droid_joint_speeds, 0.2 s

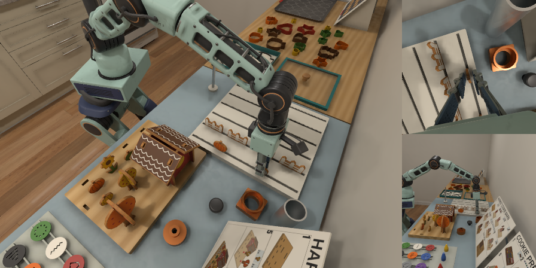R joints 37 54 20 64 -18 57 6, 636 -296 53, 13 -5 -99, -38 -92 0, 22. Torso joints 334. Base. Camera 512 -628 609, -12 60 -79, 98 21 0

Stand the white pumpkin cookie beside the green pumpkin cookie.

[-0.01, 0.03, -0.01, -0.01, 0.00, -0.02, 0.00, 0.84, 0.000, 0.000, 0.000, 0.00]
